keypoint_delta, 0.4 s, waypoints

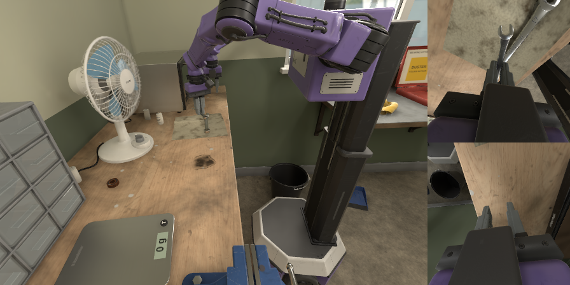R -22 340 1089, 0 100 0, -100 0 -6, 31. L -77 341 813, 0 100 0, 90 0 43, 10. Base. Camera 592, -3 53 85, 100 5 0

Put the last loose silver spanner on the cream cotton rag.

R500500500 L515522533492499491505499512 B500500500
